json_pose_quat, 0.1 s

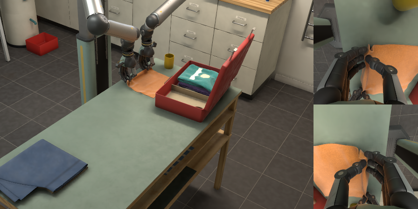R 289 -164 28, 4 0 -100, -100 -2 -4, 1, tips 0 -7 143, 23 6 145, 0 12 147, -23 6 145. L 297 1 29, 5 0 -100, 100 -4 5, 1, tips 0 8 143, 23 -5 144, 0 -11 146, -23 -6 145. Base. Camera 1455 -1654 1190, -45 69 -58, 82 57 5
{"right": {"position": [0.289, -0.164, 0.028], "rotation": [0.013, -0.713, 0.701, -0.017], "gripper": 0.001, "thumb": [0.000, -0.007, 0.143], "index": [0.023, 0.006, 0.145], "middle": [0.000, 0.012, 0.147], "ring": [-0.023, 0.006, 0.145]}, "left": {"position": [0.297, 0.001, 0.029], "rotation": [0.016, 0.720, 0.694, 0.017], "gripper": 0.001, "thumb": [0.000, 0.008, 0.143], "index": [0.023, -0.005, 0.144], "middle": [0.000, -0.011, 0.146], "ring": [-0.023, -0.006, 0.145]}, "base": [0.000, 0.000, 0.000]}

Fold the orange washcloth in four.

{"right": {"position": [0.291, -0.164, 0.041], "gripper": 0.000, "thumb": [0.000, -0.002, 0.141], "index": [0.023, 0.005, 0.145], "middle": [0.000, 0.006, 0.144], "ring": [-0.023, 0.005, 0.145]}, "left": {"position": [0.298, 0.001, 0.042], "rotation": [0.015, 0.717, 0.697, 0.017], "gripper": 0.000, "thumb": [0.000, 0.003, 0.141], "middle": [0.000, -0.005, 0.144]}}
